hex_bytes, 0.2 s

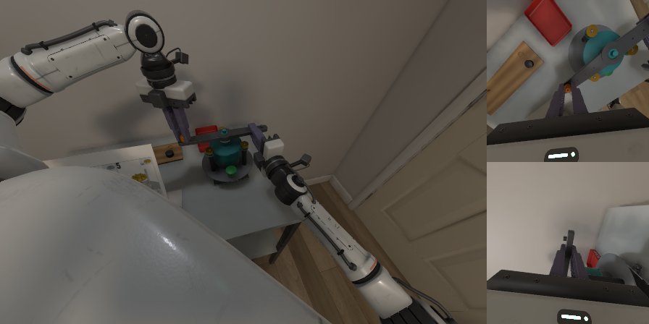R 30 341 462, -33 -1 94, 0 100 1, 13. L -188 323 398, 1 100 1, 96 -1 -27, 17. Base. Head 35 48. Camera 1363, 0 74 67, 100 0 0

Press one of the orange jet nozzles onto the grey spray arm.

8017AD800800800800FF57FD8017BC800800800F39800800800800800
